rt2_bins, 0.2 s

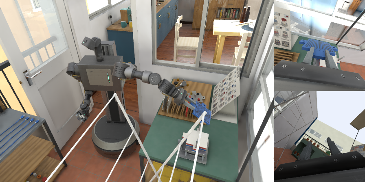R 344 -174 712, 81 19 55, -31 -67 68, 50. L 516 733 1062, 20 83 -52, 97 -24 0, 36. Base. Camera 1454 572 1862, -79 -16 -59, -15 99 -6

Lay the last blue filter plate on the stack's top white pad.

0 128 128 128 128 128 128 139 151 118 124 158 120 129 255 128 128 128
